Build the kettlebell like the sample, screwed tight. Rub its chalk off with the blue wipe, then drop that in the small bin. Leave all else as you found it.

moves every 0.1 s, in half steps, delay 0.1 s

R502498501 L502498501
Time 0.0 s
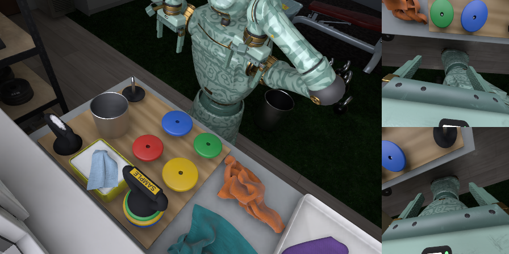C550 R500633460500600499431500573110e457594515 L562620405500600500431500573110e620600378

R503492502 L503492502e506490506
R502476504499500502500e507478507 L502476504499500502500e515470514
R504462505e513462513 L504462505e519452519
R504458505e513458513 L504458505e514450518
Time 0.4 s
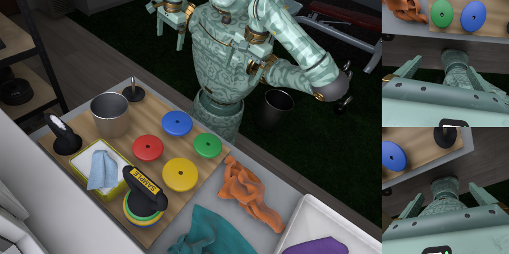C550 R501628461499600499431500573110e459589517 L563615406500600499431500573110e623594381

R500468500e511466509 L500468500e509460513
R496488495501500498500e505484503 L494486494501500498500e503478507
R496498495 Le501492503
hold
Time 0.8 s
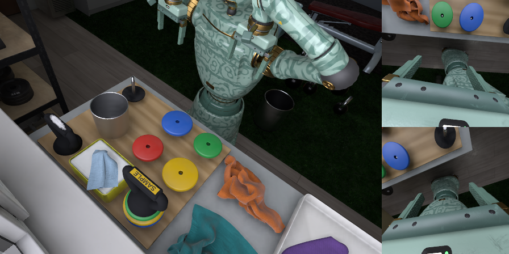C550 R500624460500600500432500573110e460585518 L562612405500600500432500573110e624588382

hold
hold
hold
B501500501
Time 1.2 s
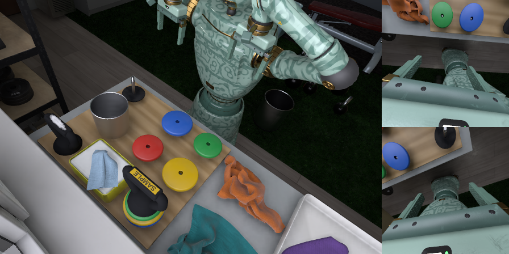C550 R500624460500600499431501573110e460585518 L562611405500600500432500573110e624588382

B503499504
B506499507
L500500500 B510499510
R500500500 B513498513
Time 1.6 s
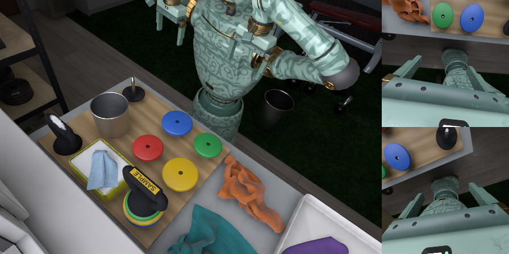C550 R499624457500600499430501571110e458585514 L563611403500600499430500572110e624588382

B515498516
B517498519
B520497521
B521497522
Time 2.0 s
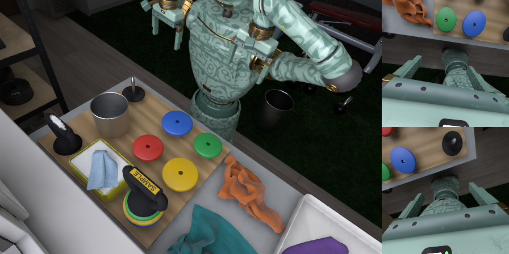C550 R496624446500600499426501567110e452585502 L563612396500600500426500567110e625588379

B522497523
B523497524
B523497525
B523497525
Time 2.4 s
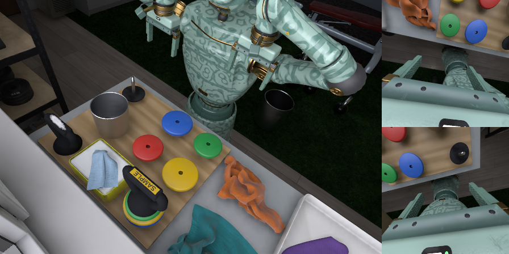C550 R494624435500600499421501562110e445585486 L563612390500600500421500562110e627588376

B523497524
B522497523
B520497522
B518497520
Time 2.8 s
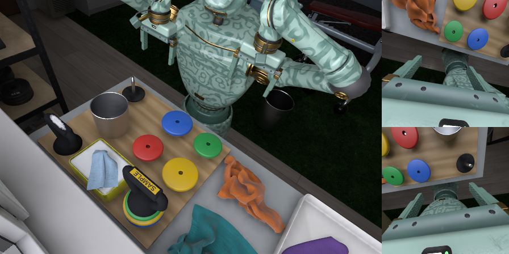C550 R492624423500600499417501556110e440585470 L564612382500600500417500556110e629588374

B517497518
B515498515
B511498512
B508499509
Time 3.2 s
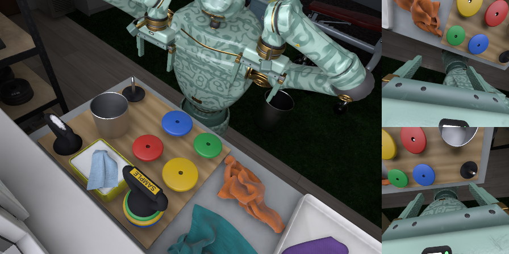C550 R491624414500600499415500552110e437585459 L565612377500600500415500552110e630588372

B506499506
B503500503
hold
hold
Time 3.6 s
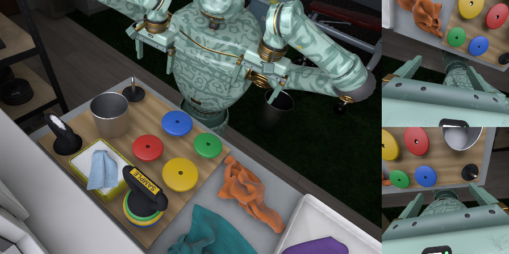C550 R491624412500600499414501551110e436585456 L566612376500600500414500551110e631588372

hold
hold
hold
hold
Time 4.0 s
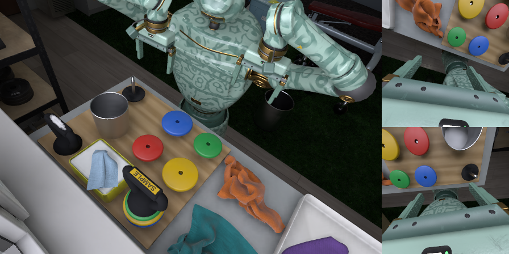C550 R491624412500600499414501551110e436585457 L566612376500600500414500551110e631588372

hold
L499500502
L496502502502500501500
L492506505505498503500
L489508507507496507500e502508497
L484512511511494509500e505510496
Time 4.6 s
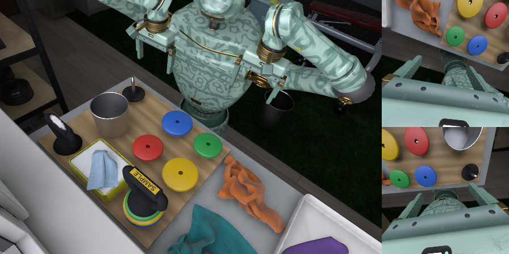C550 R491624412500600499414501551110e436585456 L564613377498600503413497550110e631589371

L479514515514492511500e503514492
L473514521520490513500e503514492
L466514528525486516500e505522489
L461512537532482520500e504522490
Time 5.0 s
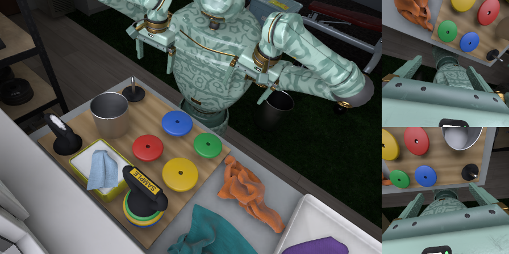C550 R491624412500600499414501551110e436585457 L557617383485597520410478539110e631592369

L456508543539478520500e505526489
L450498549549472519500e504530486
L447486554557466519500e507532488
L443472557566462515500e507534488
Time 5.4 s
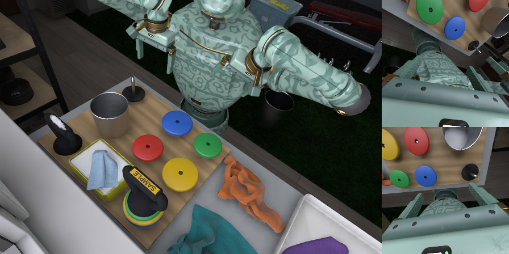C550 R491624412500600499414501551110e436585457 L547616392468584544409459511110e632598366

L443454554577456513500e511536490
L443438542587452507500
L444426529597450499500
L445416508606450493500
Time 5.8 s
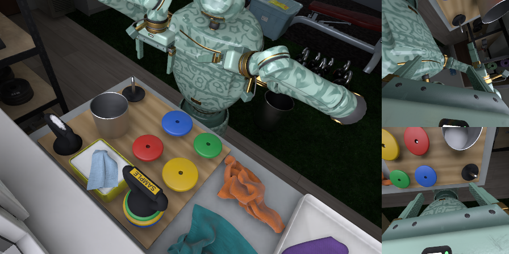C550 R491624412500600499414501551110e436585457 L535604402444544570417468454110e633606364

L446412481614450487500
L450418455620452481500
L455430429626456475500
L459448404630460473500
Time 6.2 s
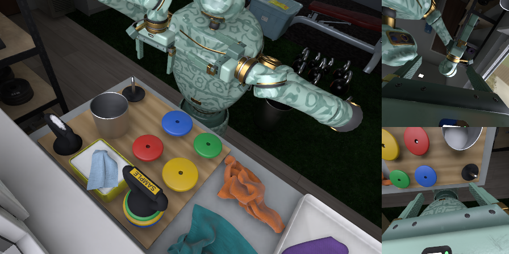C550 R491624412500600499414501551110e436585457 L523587393421493561441537428110e636613364

L465472386628462472500
L471500376630464470500e517536503
L479530376627468471500e511536502
L488556379623470473500
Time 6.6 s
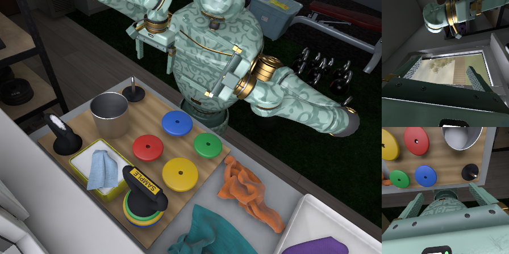C550 R491624412500600499414501551110e436585457 L517587367405474518471594485110e639619364

L496578389617470474500
L504594406610470475500
L512602425600472475500
L517604442589472478500
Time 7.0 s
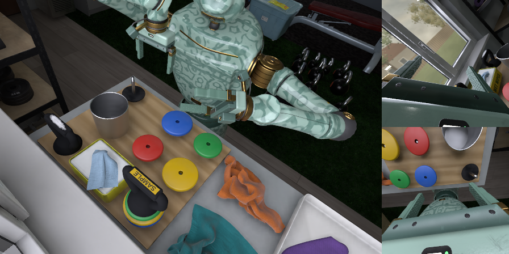C550 R491624412500600499414501551110e436585457 L518609344402497478484575564110e642625366

L519602458581474480500
L522592472571478481500
L522582483558480482500
L521568492546482486500
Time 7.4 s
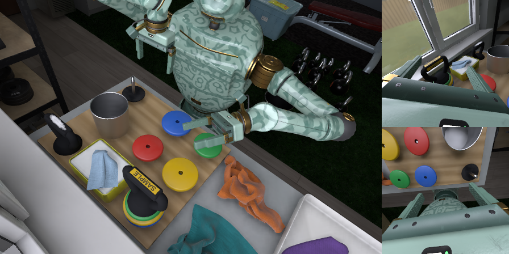C550 R491624412500600499414501551110e436585457 L522627339408522468479542588110e644626367

L518552497537486490500
L513538501527490491500e502510501
L508522503514494492500
L503508502
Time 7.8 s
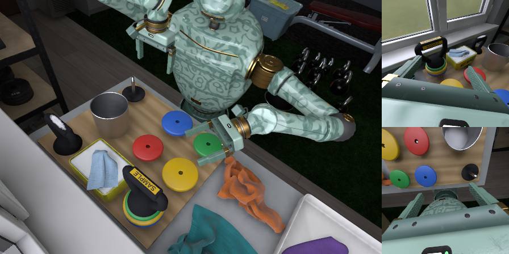C550 R491624412500600499414501551110e436585457 L525636339413535466474525593110e644628367

hold
L500498500500500500500
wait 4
L501498503
hold
hold
R493514484501510498494 L494510510505500492494
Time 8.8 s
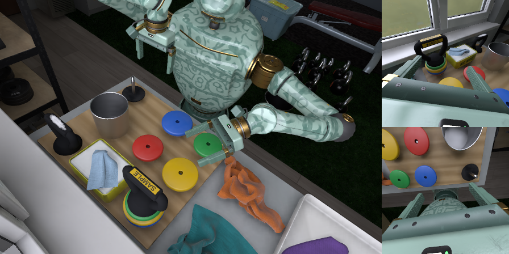C550 R491624412500600499414501551110e436585457 L525636339413535466473524593110e644628367

R487532464502520497484 L485524524509502482484
R480550445503530495500 L475540532512502472500
R477558431503536495489 L470548540517502466489
R472562424503540495500 L469550546519502462500
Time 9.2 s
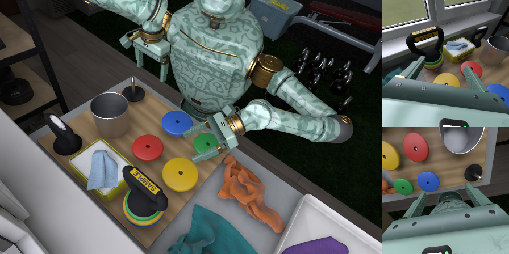C550 R488632403503600501424502565083e435591451 L522643344419551470478521595083e636626362

R472564421503544495489 L469552549520500461489
R473564419503544495500 L469554549518500460500
R473566419503544495490 L469552549518502460490
R473568419501544494500 L472550549520502461500e412464478
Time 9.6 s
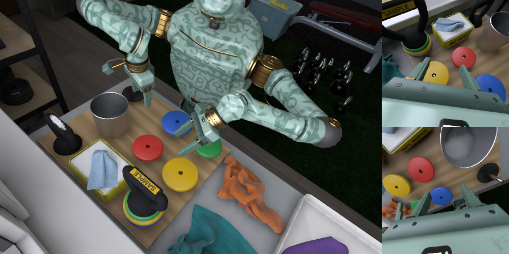C550 R481646386508600503449501586062e437601442 L515655355438576480484513598062e617621354

R473568422501540494492 L473546547519502462492e412466485
R476568429501538494500 L475542543517502466500
R480564438500534496496 L478536538515502469496
R485552453501526498500 L484528530512500477500
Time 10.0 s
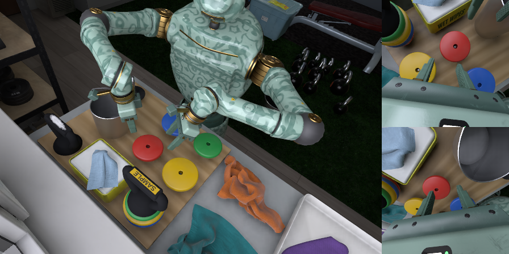C550 R476662370514599503477500597050e441612433 L509665364461592492487503599050e599615352

R488536467500518500500 L490518520507500485500
R494518482 L497508512504500493500
R500504496498502499500 L499500506501500498500
hold
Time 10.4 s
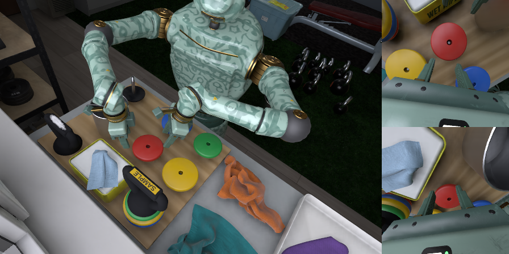C550 R474669364514599502487499599050e443615431 L507668368470595497487499599050e594615352

hold
hold
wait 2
R501496503
hold
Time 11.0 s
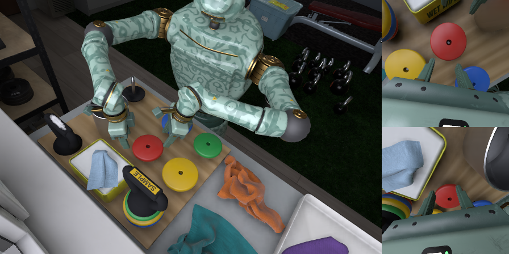C550 R474669364515599502487500599050e443615431 L507668368470595496487500599050e594615352

hold
hold
R503520502 L503520502
R505542503 L505544503
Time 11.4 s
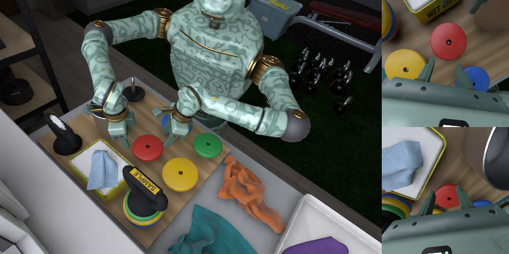C550 R474671364515599502488500599050e443616431 L507671368470595496487500599050e594615352

R505552503 L505554503
R503548502 L505550503
R503540502 L503542502
R503534502 L502536501
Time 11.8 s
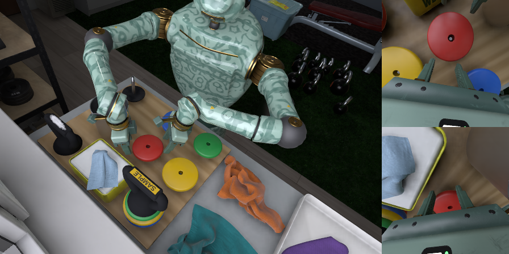C550 R475681364515599502487500599050e442622431 L508681368470595496487500599050e594622351

R508526503 L494526501
R512516503 L488516500
R517506503 L484506499
R520502503 L482500498
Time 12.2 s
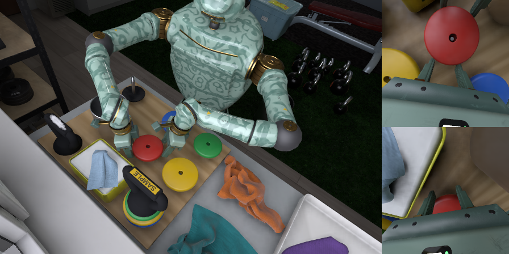C550 R477685365515599502488500599050e442624430 L506685368470595497488500599050e592625351

R512498503 L487498499
hold
hold
R515480502 L488476500
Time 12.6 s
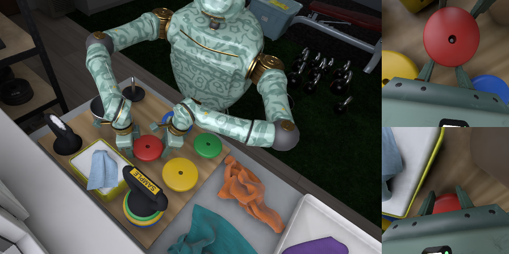C550 R477685364513599502488500599050e442624430 L506686368472596497488500599051e591625351

R515458502 L488454500
R516424505 L490422501
R517402506 L491402504
R514394511500500496500 L489392507
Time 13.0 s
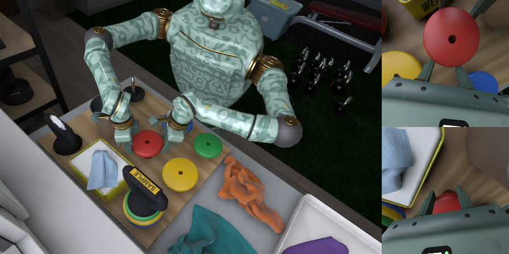C550 R477672364513599501488500599051e443616431 L505673368472596497487500599051e591617352

R511394521 L485392517500502504500
R503408549500504496500e474460534 L476408542500504504500
R493428576500506496500 L469428568499508506500
R485456596501508494500 L462456587499510506500
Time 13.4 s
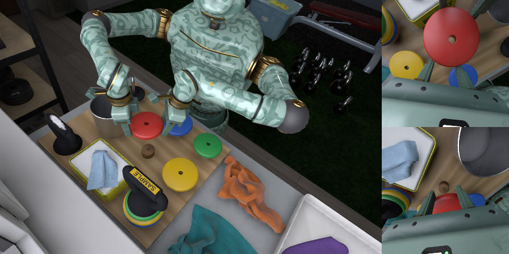C550 R474654373512599501491500600051e437607438 L503655376472596498490500600051e587605355

R482478604501510494500 L460478595500510504500
R482490609500510496500 L459490599500510504500
R481492610502510497500 L459492599500512504500
R481490610503510495500 L458492601500512504500
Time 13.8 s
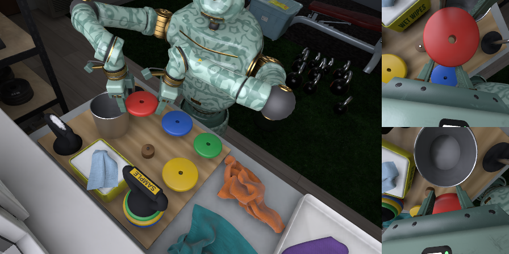C550 R467653396513599499499501600051e424608457 L496653396473596500497499600051e574599360

R479492609503510495500 L459492599499512506500
R479492609503510495500 L458492601499512506500
R477492608502510497500 L461492601500512504500
R477492608500510496500 L461492601501512506500
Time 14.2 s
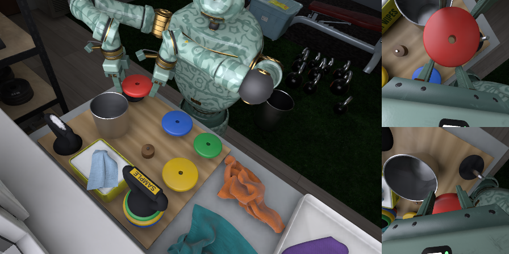C550 R460653419513599498506501600051e416611480 L488653417472596501505500600051e559595369

R478496607500510496500 L462494599501512506500
R479506598502508497500 L463504593500512504500
R483518584502508497500 L467518579500510504500
R492530554 L477530552
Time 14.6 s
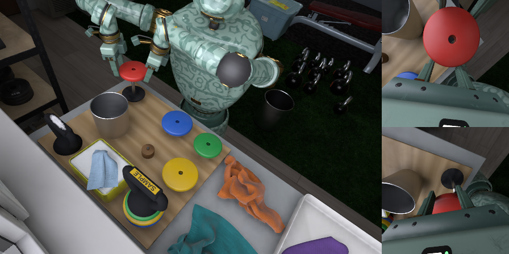C550 R454655439513599497513501599051e415617503 L482656436472596503512500599051e545594380

R501534524 L487532525501504506500
R507520507 L493518507
hold
hold
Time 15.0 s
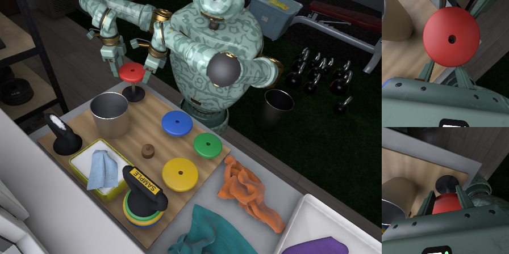C550 R453661442513599498513500599051e416620507 L481661439472596504513499599051e542597382

hold
hold
R508502498 L490500501
R508510498 L487508501
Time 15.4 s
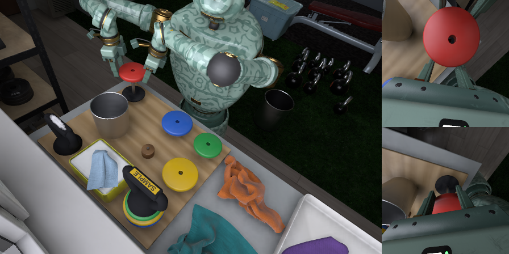C550 R453661442513599498514500599051e416620507 L481662439472596504513499599051e542597381

R508512498 L487510501
R510512499 L487508501
R512512500 L489510503
R513514501 L491512504
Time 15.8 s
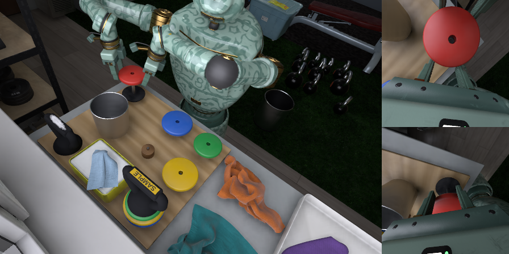C550 R453665442513599498513500599051e416621508 L481666439472596504513499599051e541599381

R513518501 L491514504
R513522501 L491518504
R512530500 L489526503
R512538500500500496500 L489536503
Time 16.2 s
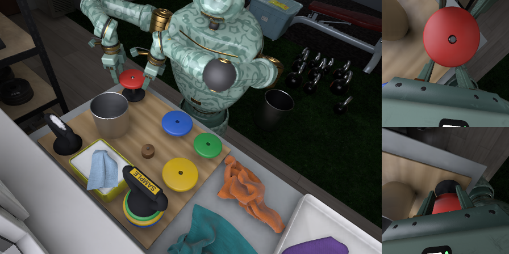C550 R453671442513599498514501599051e416623508 L481672439472596504513499599051e540603381

R512544500 L489542503
R512548500 L489546503
R512546500 L489544503
R512542500 L490538501e492534497
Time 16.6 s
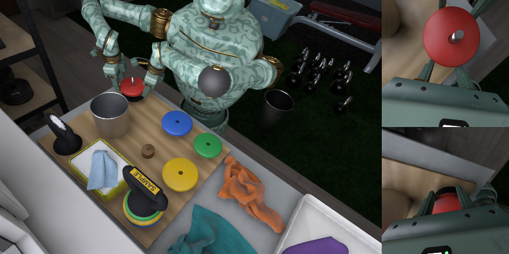C550 R453682442513599498513500599051e416627508 L481683439472596505513499599051e538609380

R512530500 L490528501e493528500
R512518500 L489516503e494518501
R512508500 L489504503500500504500
hold
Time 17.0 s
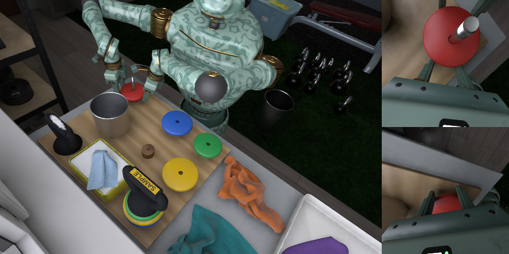C550 R453687442513599498513500599051e416628508 L481688439472596504514500599051e537613380

hold
R499500502 L503496499
R486494503 L515490498
R483466504 L517464499
R491434504 L512436500
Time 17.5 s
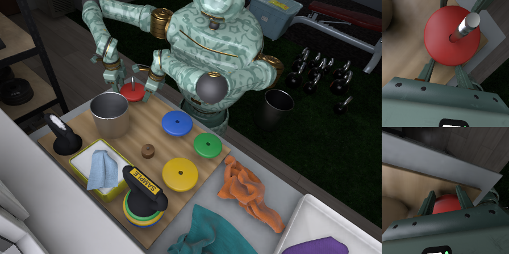C550 R451686442514599498513500599050e416627510 L483687439471596505514499599050e539611379

R499410502 L506412501
R506400499500502500500 L506400499500502500500
R522406488500506500500e495462471 L522406480500506500500
R543424473500512500500 L544424459500512500500
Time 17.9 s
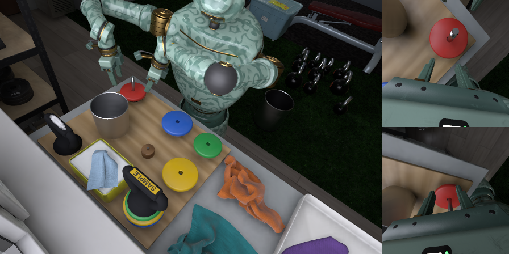C550 R452665442515599497516501599050e416621508 L485665437470595505515500599050e545599377

R563456459502518501500 L564458439500518500500
R575486452503522499500 L575486425500524500500
R578498450501524498500 L579498419501524498500
R581500449498524499500 L581500419499524497500e608544433
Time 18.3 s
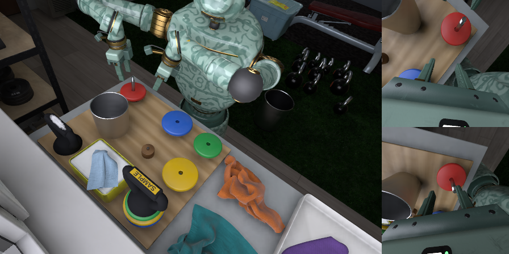C550 R464659433514599496529500596050e415616489 L498659423471595509529500596050e565601363

R583500450498524499500 L581502419498524499500e612548445
R584500449500524500500 L579502419500524500500
R584504449500526500500 L578506421501524498500
R583512450498524499500 L575514422499524497500
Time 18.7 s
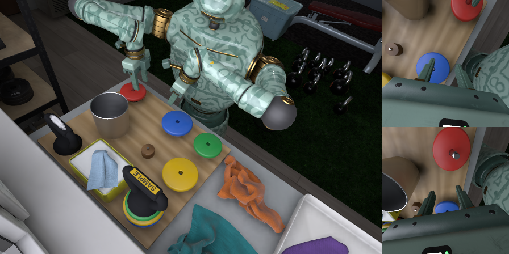C550 R482659422513599494546500589050e419613465 L515659406473595514545500589050e590611353

R575524455498522499500 L569526427498522499500
R567534461498518499500 L560536438498520499500
R551536471498514499500 L544538452498514499500
R536530480498510499500 L530530467499510497500
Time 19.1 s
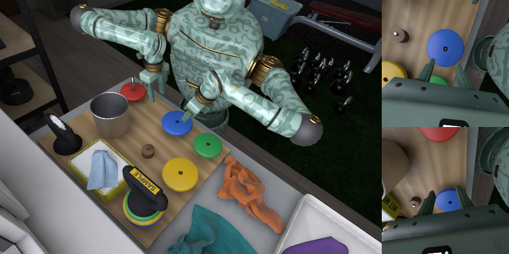C550 R498665412512599492559500581050e428616447 L529666391475595518559500581050e609621352

R518516490 L517516485
hold
hold
hold
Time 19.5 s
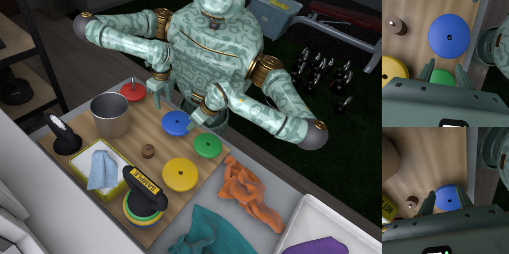C550 R501668410512599491561500579050e429617445 L532669388477596519561499579050e612623353

L500500500
hold
L500500500
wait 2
R502522501 L499520502499500502500
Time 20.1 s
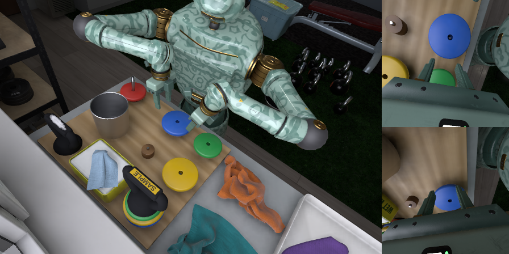C550 R501668410512599491561500579050e429617445 L531669387477596519561499579050e612623353

R503544499500502500500 L498540503
R506550499 L501550503
R506546499 L501548503
R504540500 L501540503
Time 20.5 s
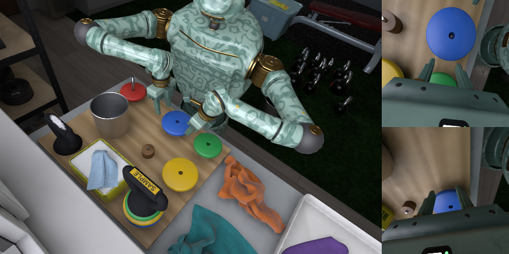C550 R502679410512599491562500579050e429623443 L531680388477595518561500579050e612629352

R503534499 L499532502
R504526498 L495524504
R509516494 L493518507
R514508492 L489510510
